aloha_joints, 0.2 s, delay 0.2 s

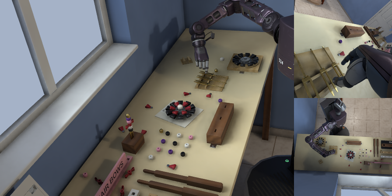R joints 40 94 -54 108 126 -63 -77, 339 -338 83, -1 0 -100, 20 98 0, 22, tips 13 15 105, 13 63 105, 5 37 62, -8 34 55, -18 33 50. Torso joints 627. Base. Camera 946 1152 1021, -16 -82 -55, -95 28 -13
[0.691, 1.648, -0.946, 1.892, 2.195, -1.092, -1.342, 0.28, 0.013, 0.015, 0.105, 0.013, 0.063, 0.105, 0.005, 0.037, 0.062, -0.008, 0.034, 0.055, -0.018, 0.033, 0.050, 0.627, 0.000, 0.000, 0.000]

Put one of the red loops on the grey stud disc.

[0.847, 1.238, -0.875, 1.598, 1.940, -1.297, -1.182, 0.28, 0.013, 0.015, 0.104, 0.013, 0.064, 0.106, 0.005, 0.037, 0.063, -0.008, 0.034, 0.055, -0.018, 0.033, 0.051, 0.628, 0.000, 0.000, 0.000]
